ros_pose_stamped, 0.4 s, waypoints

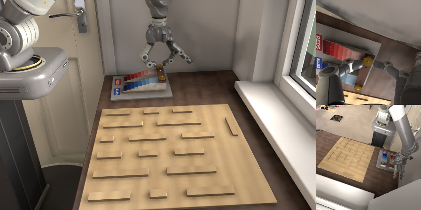R 500 285 70, 0 2 -100, 93 37 0, 25, tips 0 -25 158, 30 125 157, 0 23 160, -30 125 157. Camera 549 -877 548, -5 86 -50, 100 4 -2
pose: {position: {x: 0.4999, y: 0.2855, z: 0.0702}, orientation: {x: -0.560, y: -0.828, z: -0.008, w: 0.008}}
gripper: {position: 0.0251}
thumb: {thumb_x: 0.0000, thumb_y: -0.0254, thumb_z: 0.1583}
index: {index_x: 0.0303, index_y: 0.1246, index_z: 0.1568}
middle: {middle_x: 0.0000, middle_y: 0.0230, middle_z: 0.1605}
ring: {ring_x: -0.0303, ring_y: 0.1250, ring_z: 0.1566}

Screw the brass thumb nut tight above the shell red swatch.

pose: {position: {x: 0.4999, y: 0.2854, z: 0.0699}, orientation: {x: -0.566, y: -0.824, z: -0.011, w: 0.009}}
gripper: {position: 0.0049}
thumb: {thumb_x: 0.0000, thumb_y: -0.0201, thumb_z: 0.1567}
index: {index_x: 0.0303, index_y: 0.1236, index_z: 0.1578}
middle: {middle_x: 0.0000, middle_y: 0.0131, middle_z: 0.1579}
ring: {ring_x: -0.0303, ring_y: 0.1230, ring_z: 0.1576}
